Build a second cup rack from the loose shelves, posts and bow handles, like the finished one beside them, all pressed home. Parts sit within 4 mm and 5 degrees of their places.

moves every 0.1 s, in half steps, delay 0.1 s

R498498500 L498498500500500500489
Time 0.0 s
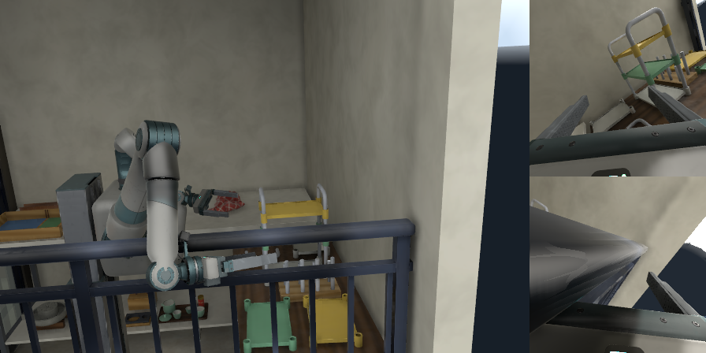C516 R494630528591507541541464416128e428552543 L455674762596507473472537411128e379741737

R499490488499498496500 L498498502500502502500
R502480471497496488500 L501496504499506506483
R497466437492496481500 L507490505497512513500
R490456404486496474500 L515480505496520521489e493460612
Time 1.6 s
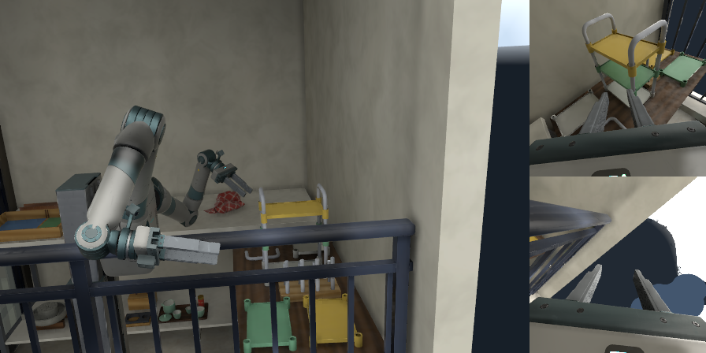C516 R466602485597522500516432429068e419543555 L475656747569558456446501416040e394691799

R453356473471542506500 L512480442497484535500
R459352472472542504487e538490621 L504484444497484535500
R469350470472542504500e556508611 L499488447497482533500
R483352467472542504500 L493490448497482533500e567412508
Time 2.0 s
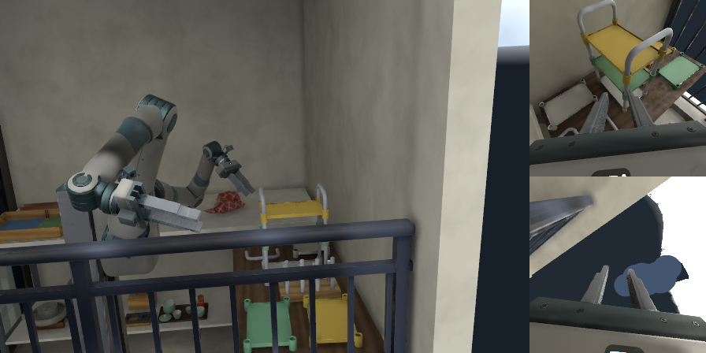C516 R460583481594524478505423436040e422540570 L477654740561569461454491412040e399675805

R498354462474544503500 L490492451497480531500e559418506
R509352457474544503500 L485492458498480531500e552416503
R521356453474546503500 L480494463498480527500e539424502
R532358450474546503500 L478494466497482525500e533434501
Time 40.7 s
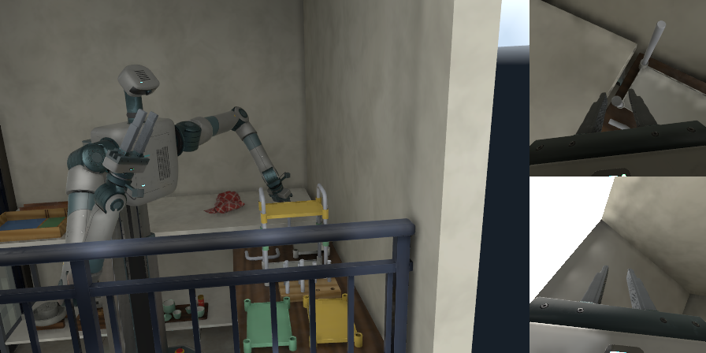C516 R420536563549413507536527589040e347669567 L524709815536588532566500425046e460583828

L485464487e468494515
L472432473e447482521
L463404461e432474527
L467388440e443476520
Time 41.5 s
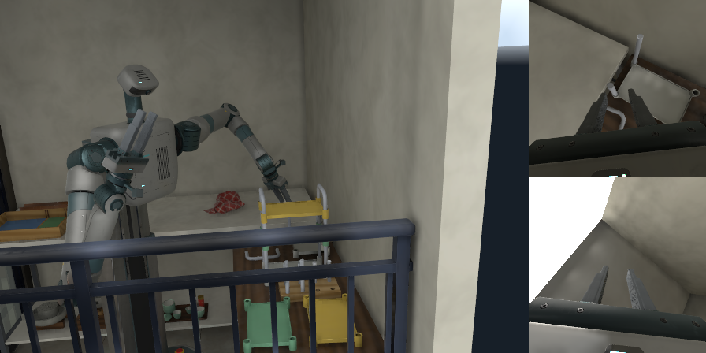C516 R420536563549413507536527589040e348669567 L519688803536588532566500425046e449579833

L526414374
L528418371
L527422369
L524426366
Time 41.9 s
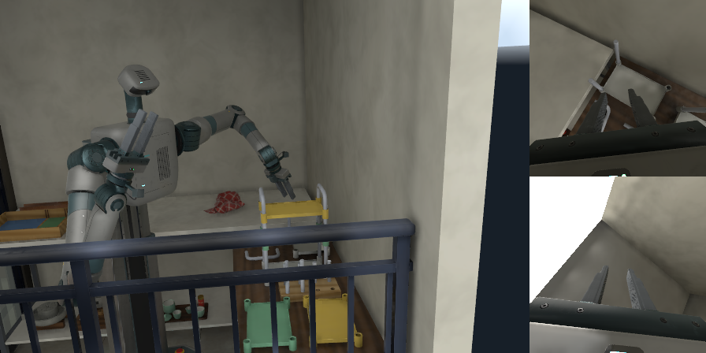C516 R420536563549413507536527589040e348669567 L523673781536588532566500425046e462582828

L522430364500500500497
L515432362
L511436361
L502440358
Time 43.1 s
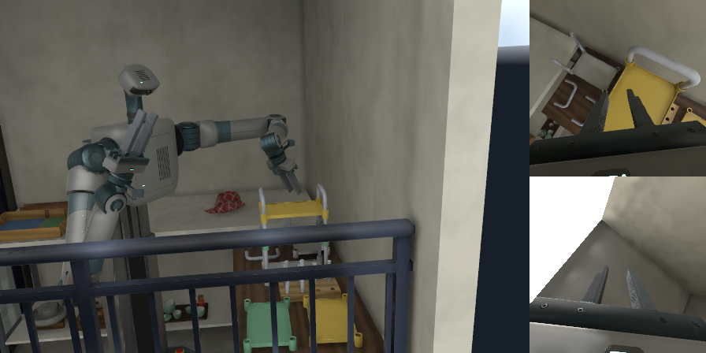C516 R420536563549413507536527589040e347669567 L525647715536588532566500425040e512584774

Re505500503 L484506350e551422327
L484528356e540452332
L485550362e530484342
L485570370
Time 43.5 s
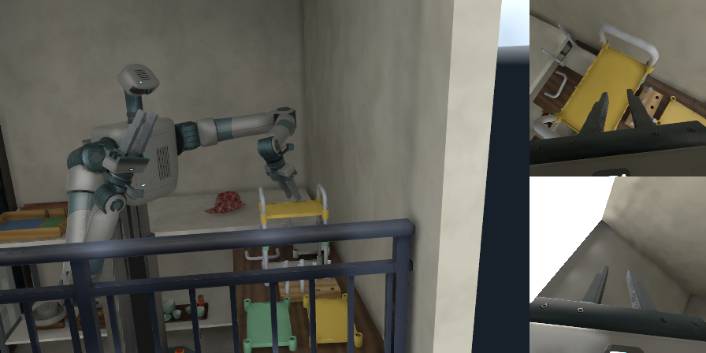C516 R420536563549413507536527589040e347669567 L523649691536588532566500425040e519575748

L486586378
L488600388
L490608396
L492618406
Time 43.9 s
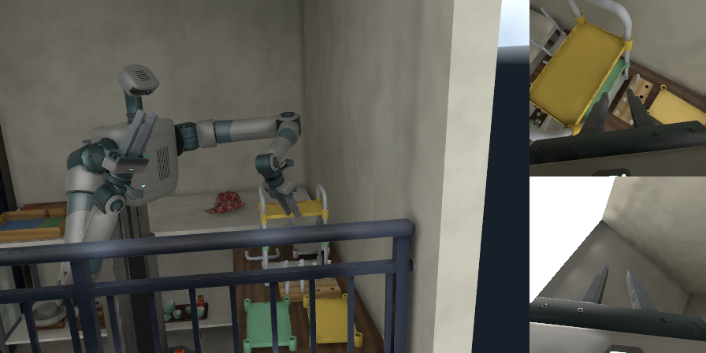C516 R420536563549413507536527589040e346669567 L521662672536588533567501426040e521582726

L496624415e489578402
Re511504506 L501630428e484580415
L506628443e482588436
L511608465e484584463
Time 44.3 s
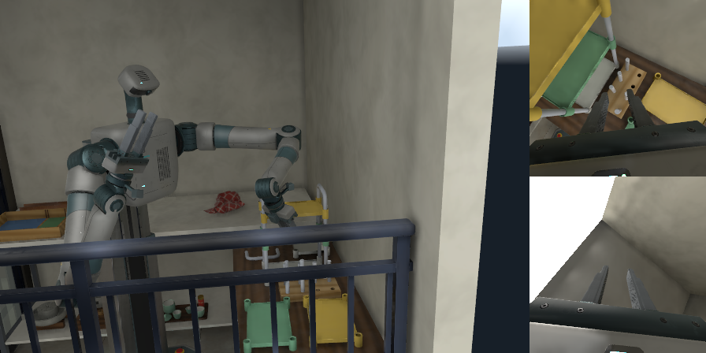C516 R420536562549413507536527589040e346669567 L521682659536588533567501426040e519594712

L514584487e488566484
L510550500
hold
hold
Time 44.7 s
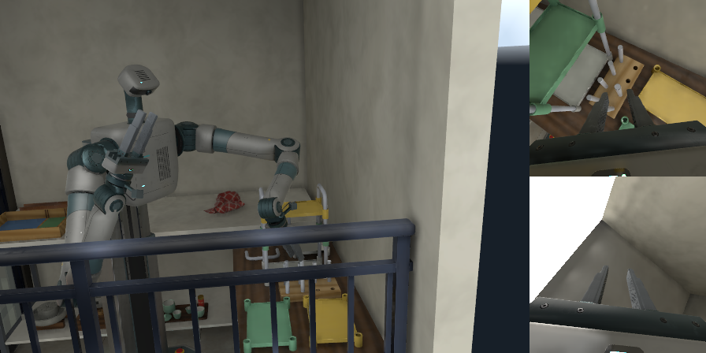C516 R420536563549413507536527589040e346669567 L522694655536588532567500425040e517602710

hold
hold
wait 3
L501498504
L501500506
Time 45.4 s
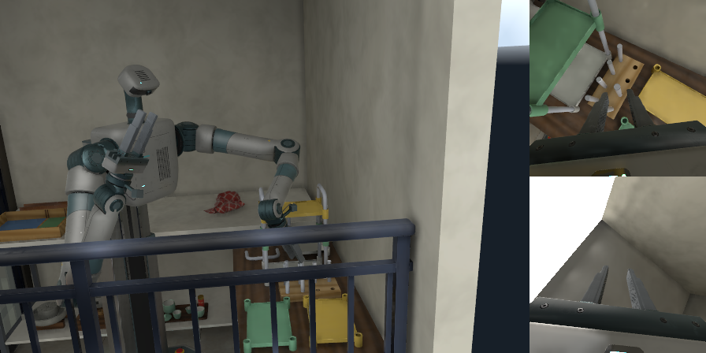C516 R420536563549413507536527589040e347669567 L522695655536588532566500425040e517603710

hold
L499500504
L498498502
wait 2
L503506505
L506518509
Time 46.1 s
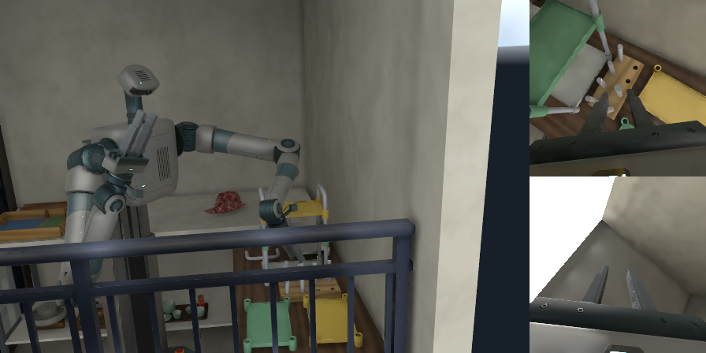C516 R420536563549413507536527589040e347669567 L523695656536588532566500425040e517603711

L516540517
L523560524
L529570529
L527570529
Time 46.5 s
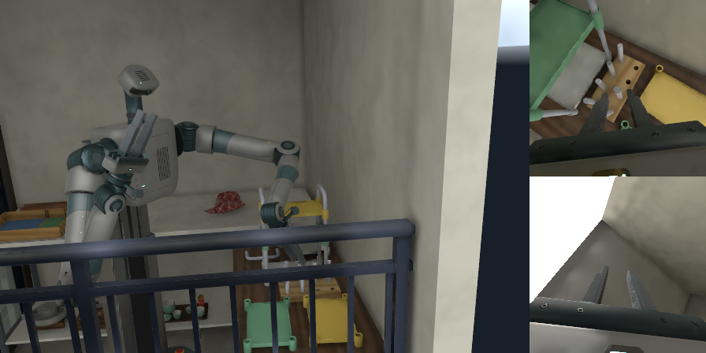C516 R420536563549413507536527589040e347669567 L525700657536588532566500425040e517605712

L523556524
L516542519
hold
hold
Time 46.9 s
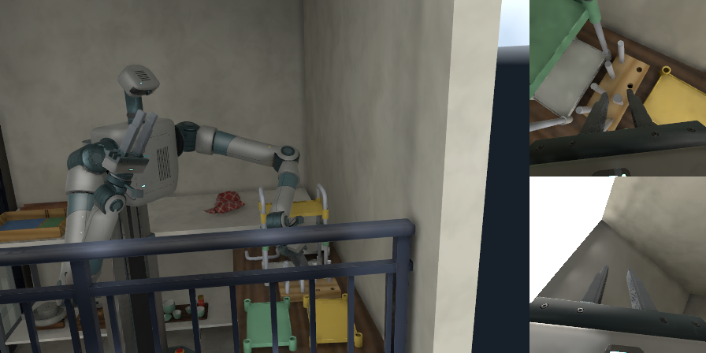C516 R420536563549413507536527589040e347669567 L529710661536588532566500425040e516611714

hold
L500500502
L498500502500500500460
hold
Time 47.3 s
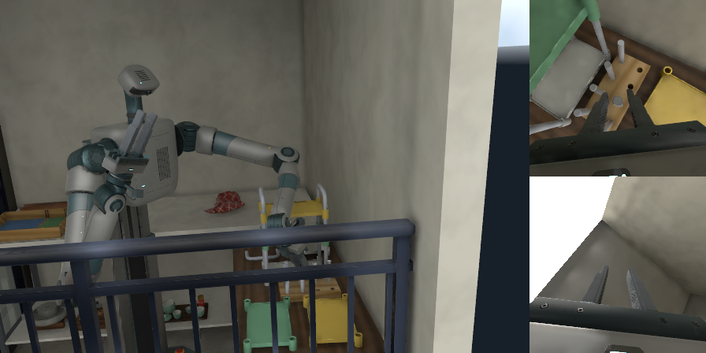C516 R420536563549413507536527589040e347669567 L529711662536588532566500425037e516612715

hold
hold
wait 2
L498482500
L498460502e506474501
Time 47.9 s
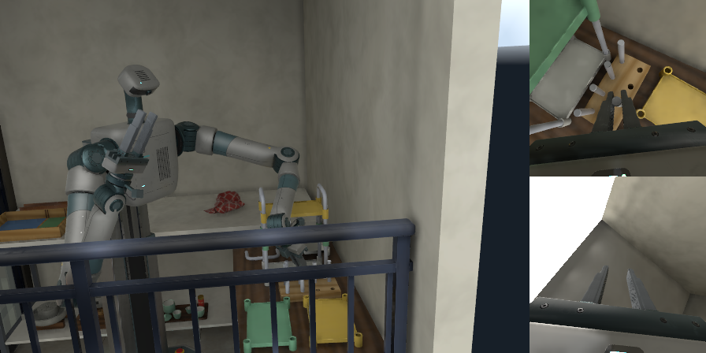C516 R420536563549413507536527589040e347669567 L529711662536588532566500425015e516612715

L500430502e512452508
L501404506
L513384522
L525374542
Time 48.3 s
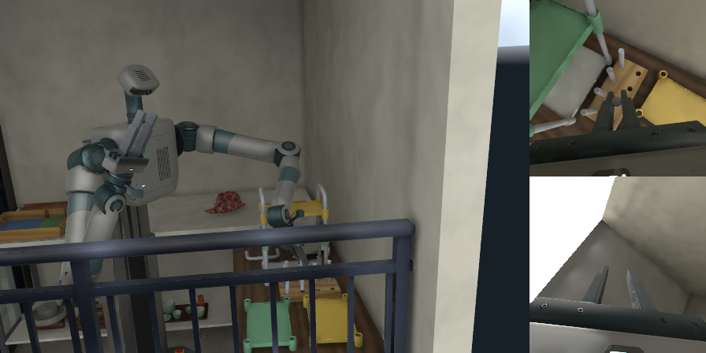C516 R420536563549413507536527589040e347669567 L530699662536588531566500425015e518603717

L546372554
L564374558
L578374549500504500500e508420566
L584374537500510500500
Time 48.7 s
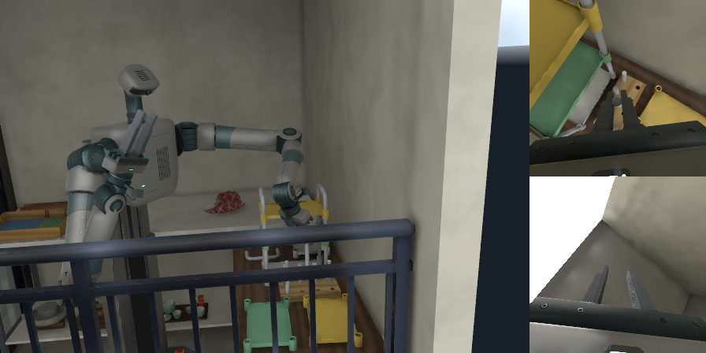C516 R420536563549413507536527589040e347669567 L538679670536588531566500425015e521591729

L587372526500520500500
L589372522502528500500
L591372523502534500500
L591374532500536500500
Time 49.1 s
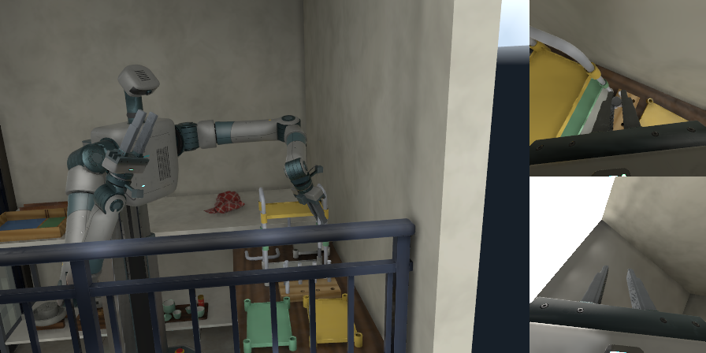C516 R420536563549413507536527589040e347669567 L551662673538588528558500419015e521582736

L586380549500538498500e485440583
L580390569500540498500
L565412594500542498500
L549436616500544500500
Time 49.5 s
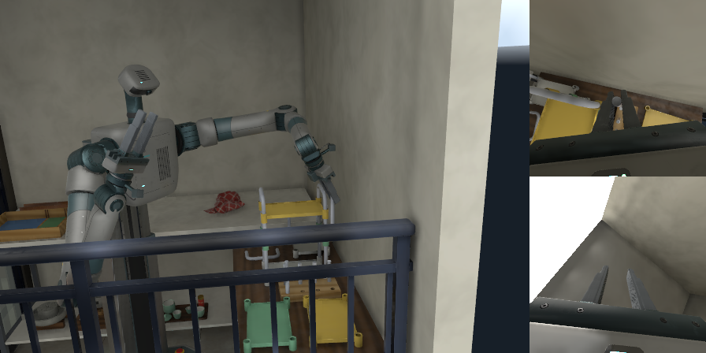C516 R420536563549413507536527589040e347669567 L566643682544588518537500407015e518571753

L531466635500544500500
L516490644500544500500
L503512647500544498500
L493528647500542498500
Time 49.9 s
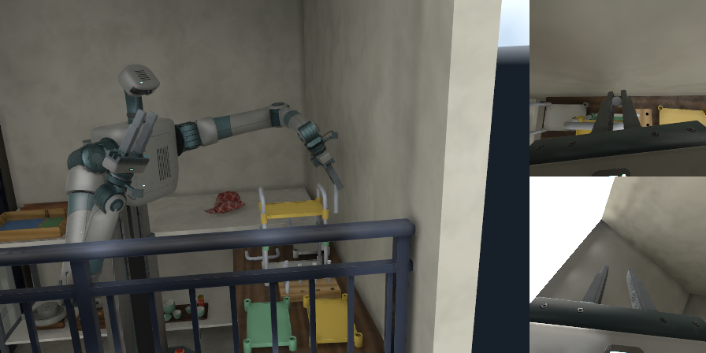C516 R420536563549413507536527589040e347669567 L570639704547588507514500401015e509574779

L485542642500542500500
L481550639500542500500
L480560635500540500500
L477570630500540500500
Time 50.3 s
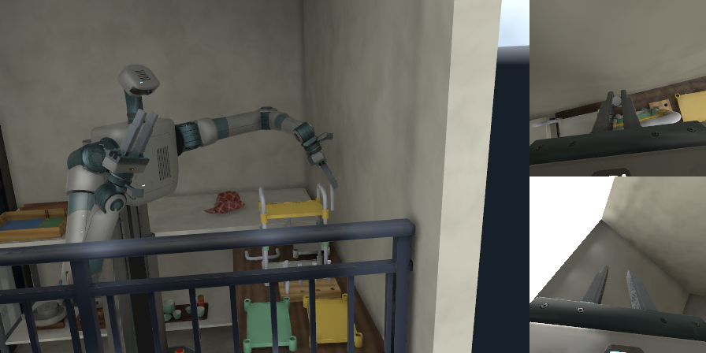C516 R420536563549413507536527589040e347669567 L569647726547588496492500400015e494581803

L477582623502538500500
L479592613502534500500
L484608599500526500500
L489622582500518500500
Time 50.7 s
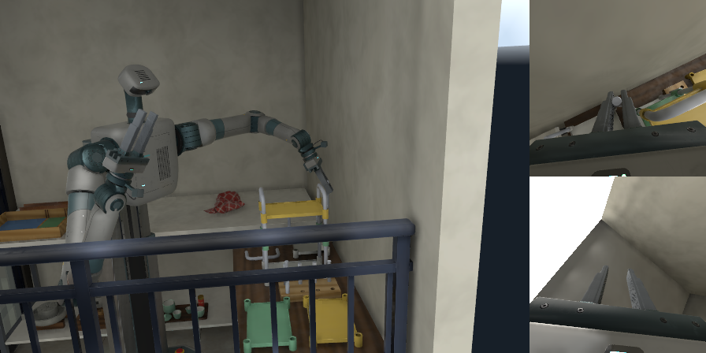C516 R420536563549413507536527589040e347669567 L566661744545588487473500404015e480586816

L496636558500512498500
L499644535
L503646516
L502640502500500500500
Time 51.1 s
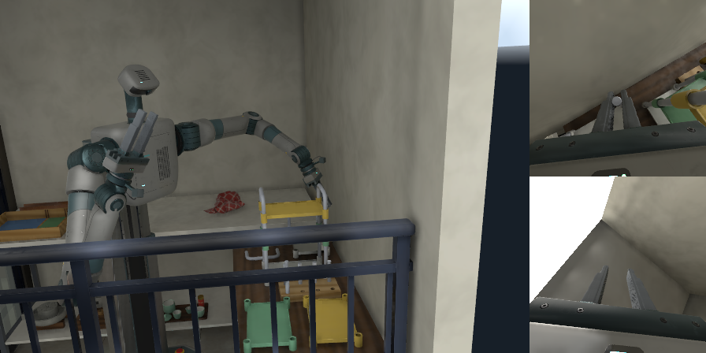C516 R420536563549413507536527589040e347669567 L566683752545588485468500405015e480588816

L502616498
L497588497
L496552499
hold
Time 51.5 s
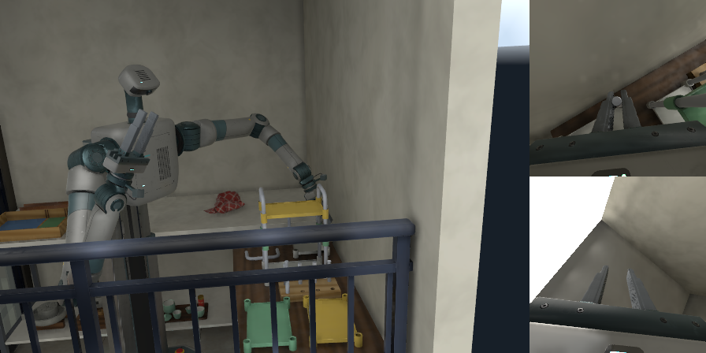C516 R420536563549413507536527589040e347669567 L567700751545588485468500405015e487591810

hold
hold
hold
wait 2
L498496498
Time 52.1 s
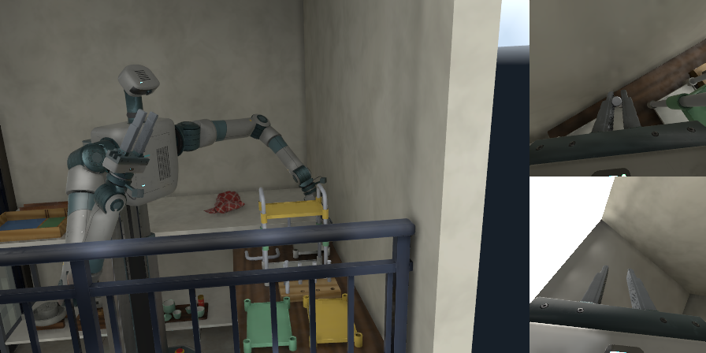C516 R420536563549413507536527589040e347669567 L567701751545588485468500405015e487591810

L497494497
hold
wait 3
L498506498
L498518498
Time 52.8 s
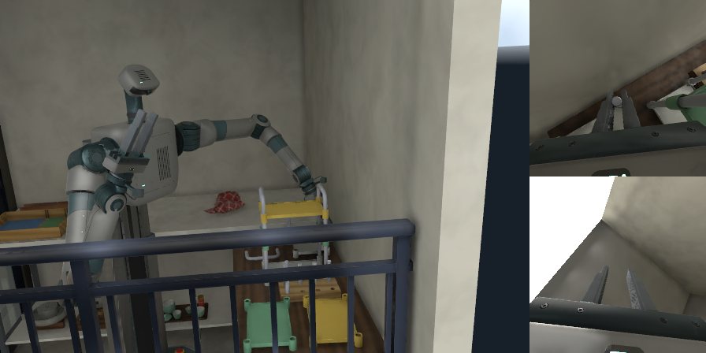C516 R420536563549413507536527589040e347669567 L567701751545588485468500405015e487591810

L498528498
L498534498e521502481
L496534499
L496534499
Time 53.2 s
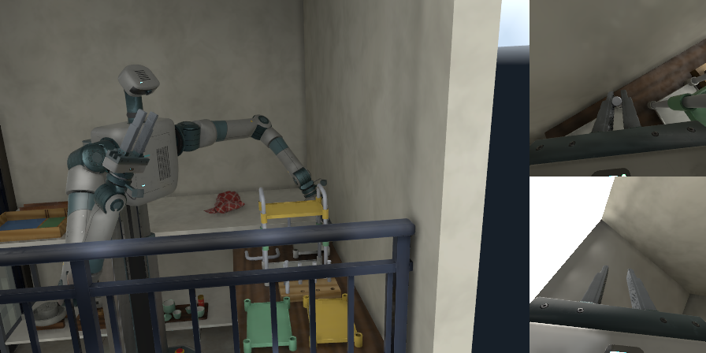C516 R420536563549413507536527589040e347669567 L567705751545588485468500405015e490592807

L498532500
L496530501
L496528501
hold
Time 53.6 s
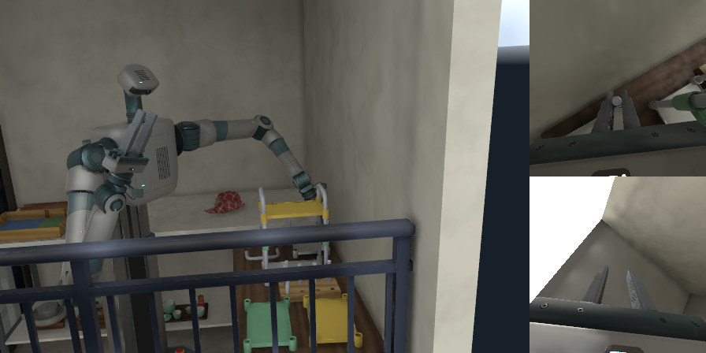C516 R419536563549413507536527589040e348669568 L567708751546587485468500405015e491592806

hold
hold
hold
hold
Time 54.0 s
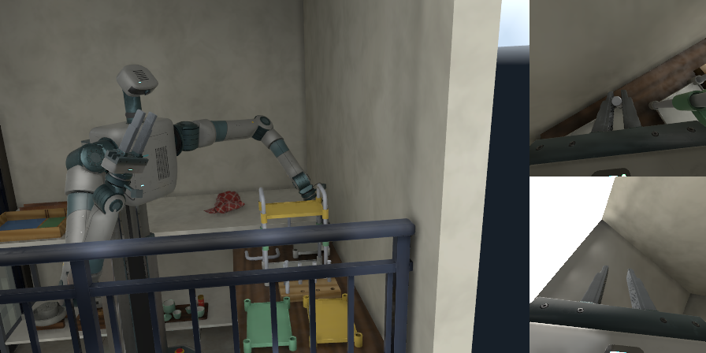C516 R419536563549413507536527589040e348669568 L567708751546587485469500405015e491593806

L496510501
L496500501501502504531
L496498501
hold
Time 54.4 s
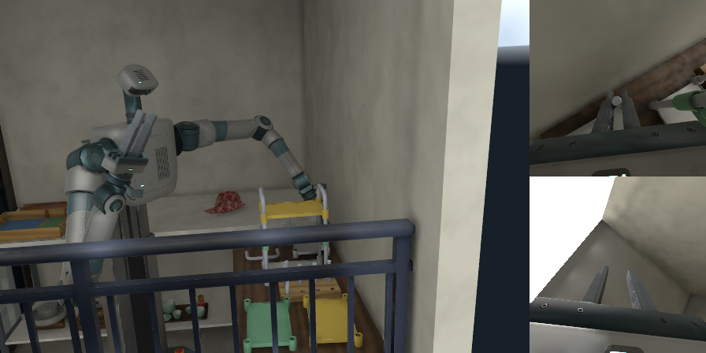C516 R420536563549413507536527589040e347669567 L567709751545588485468500405042e491593805

L496488501500500500500
hold
hold
hold
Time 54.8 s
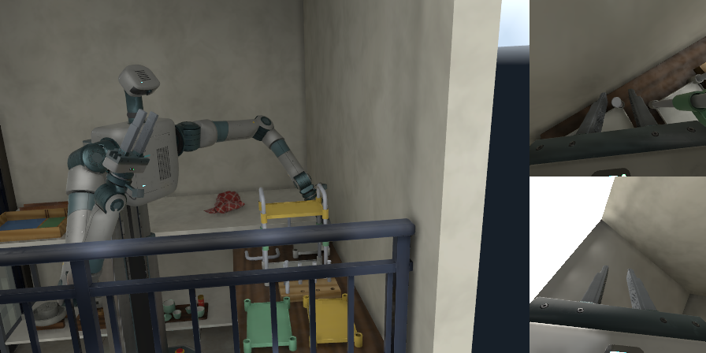C516 R420536563549413507536527589040e347669567 L567708751545588485468500405046e491592806

hold
hold
hold
hold
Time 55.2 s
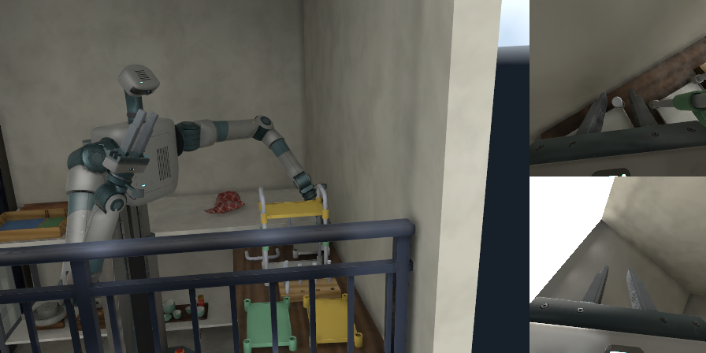C516 R420536563549413507536527589040e347669567 L567708751545588485468500405046e491592806

L488482503
L480464504
L465430509500498500500
L449402511500496500500
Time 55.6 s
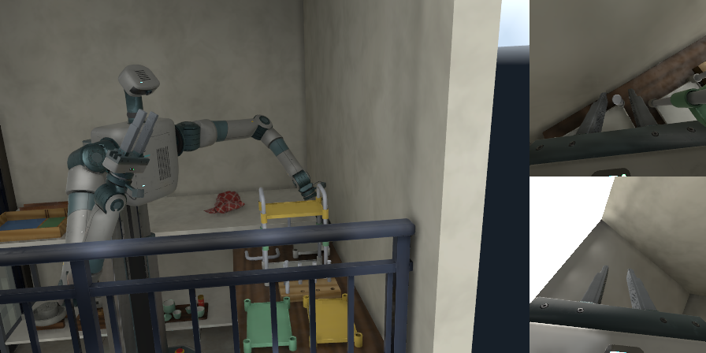C516 R420536563549413507536527589040e347669567 L565704752545588485468500405046e488591809

L437380509500490500500
L429370501500484500500
L430366488498478500500
L430364478498474502500
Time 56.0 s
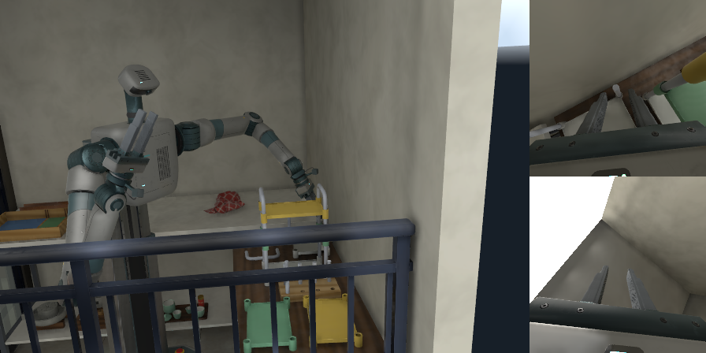C516 R420536563549413507536527589040e347669568 L555685753546588488475500403046e475588820

L431366466500470502500
L431368455500470502500
L433374445500468502500
L437378434500468502497
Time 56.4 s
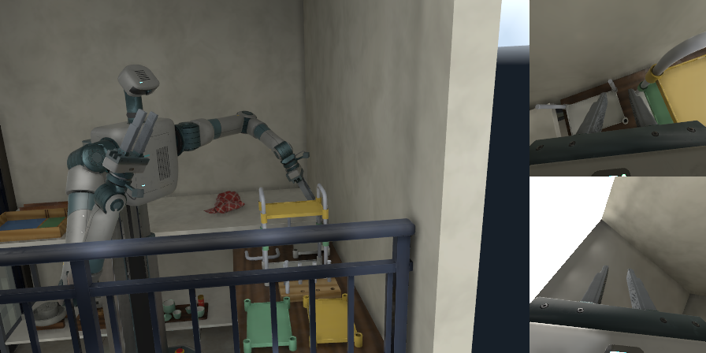C516 R420536563549413507536527589040e348669567 L545665747547588495490499400046e472587822

L441390416500466502500
L448402399500466502500
Re502502502 L456424381500466502500e626472393
L463444367500464502500e641460366
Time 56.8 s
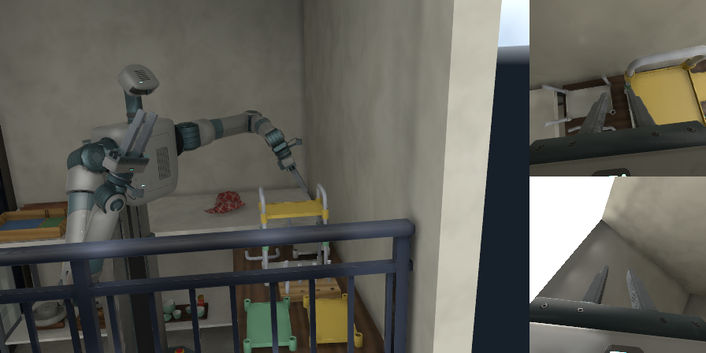C516 R420536563549413507536527589040e347669567 L536649733546589503508499400043e484585813

L468466360500464502500
L467484356500464502497
L461498357500466502500
L453510357500466502500
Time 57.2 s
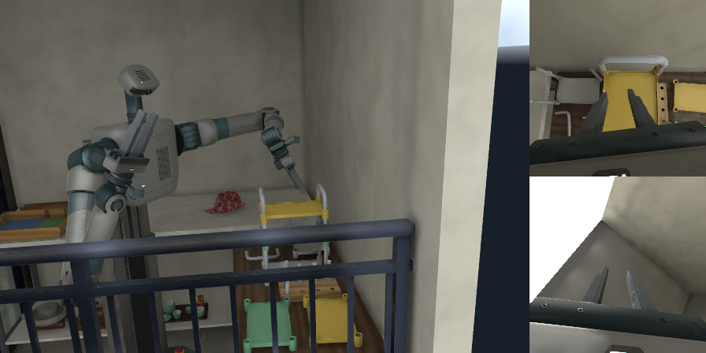C516 R420536563549413507536527589040e347669567 L531646711543589512527500404043e505579787

L442518361498466500500e588490307
L433526367498466500500
L424536373498468500500
L421548380498468502500
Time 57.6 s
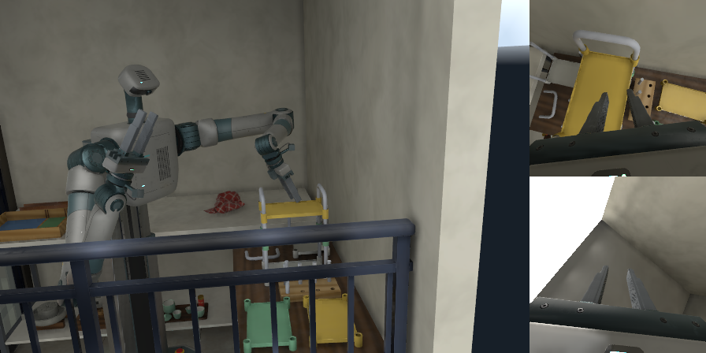C516 R420536563549413507536527589040e347669567 L524649692541589519542500409040e515578765

L424562385498470502500e528538326
L429576390498470502500e516548335
L441590396498472502500
L450602402498474502500
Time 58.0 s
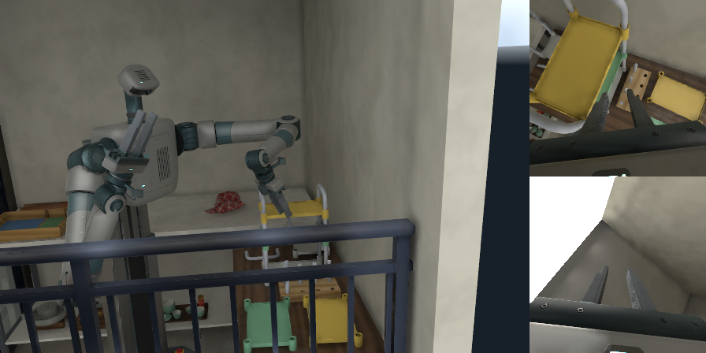C516 R420536563549413507536527589040e347669567 L511660672536590526558500419040e521585731

L464612409498480500500
L475620420498486500500
L488628433e481578420
L497628449
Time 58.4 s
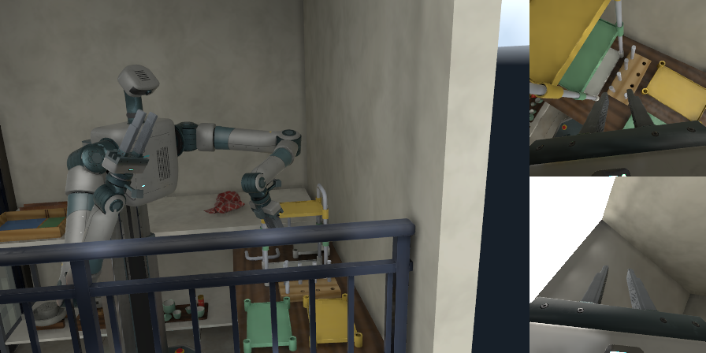C516 R420536562549413507536527589040e347669567 L507676660532590529566501425040e520594717

L506610470
L512582487
L510548500
hold
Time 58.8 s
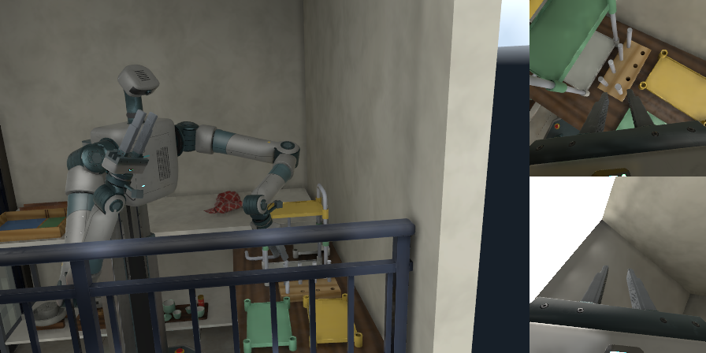C516 R420536562549413507536527589040e347669567 L507694655532590529566500425040e517606710

hold
hold
L498500502
hold
hold
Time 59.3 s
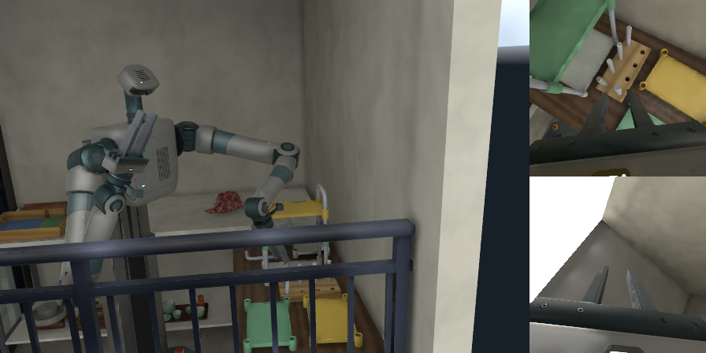C516 R420536563549413507536527589040e347669567 L508695655532590528566500425040e517606710

hold
hold
L501500504
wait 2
L503508505
L506520509
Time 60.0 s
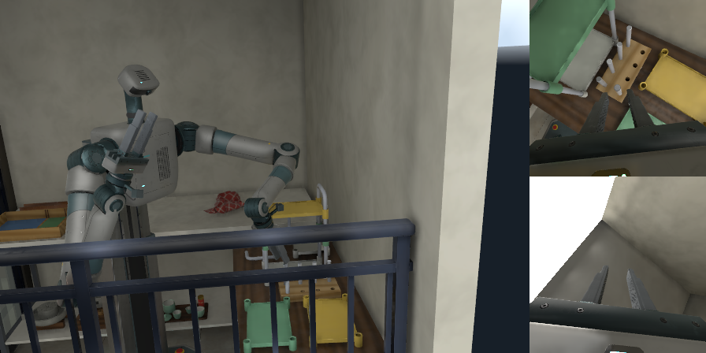C516 R420536563549413507536527589040e347669567 L508695655532590528566500425040e517607710

L514542517
L521560522
L526572527
L526572527
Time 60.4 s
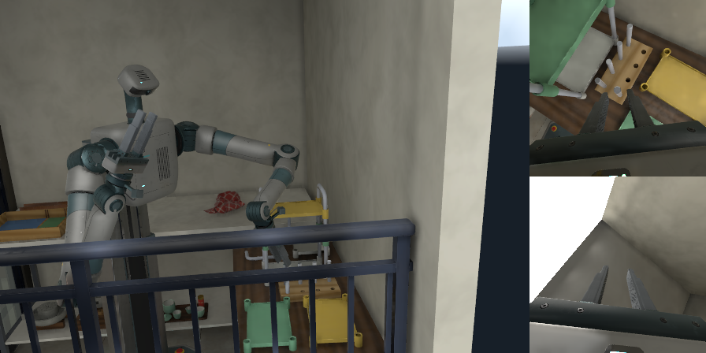C516 R420536563549413507536527589040e347669567 L510702657532590529566500425040e516611713

L521560522
L516544517
L508526510
hold
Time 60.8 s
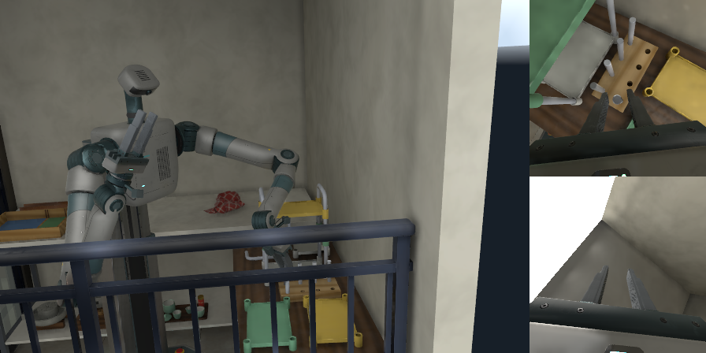C516 R420536563549413507536527589040e347669567 L514711660532590529566500425040e515615715

hold
hold
L498498502500500500460
hold
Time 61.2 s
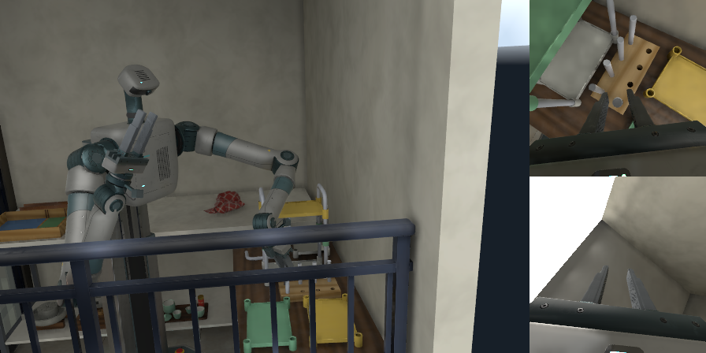C516 R420536563549413507536527589040e347669567 L514712661532590528566500425040e515615715

hold
hold
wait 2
L498480500e503486493
L498460500e507472496
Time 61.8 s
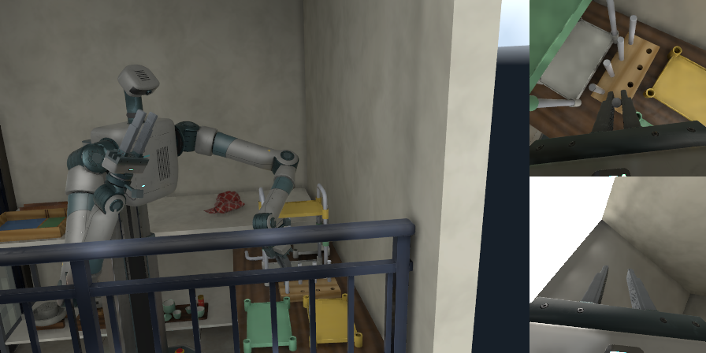C516 R420536563549413507536527589040e347669567 L514712661532590528566500425015e515615715

L500430500
L498406502
L498380509
L497362515502502500500
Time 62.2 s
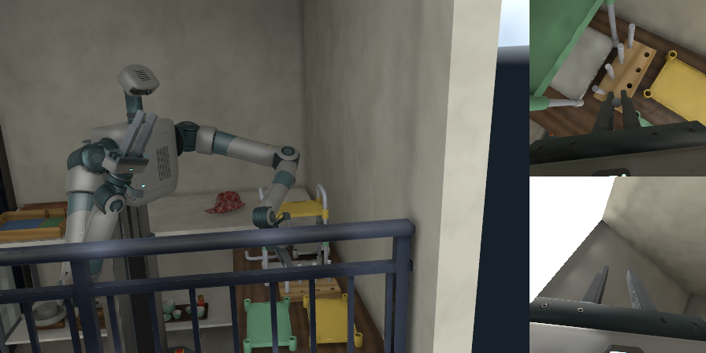C516 R420536563549413507536527589040e347669567 L514702660532590528566500425015e517608717

L494350522502506500500e519410533
L494348528502512500500e516408535
L493346534502516500500e514404546
L492348541502520500500e511406553
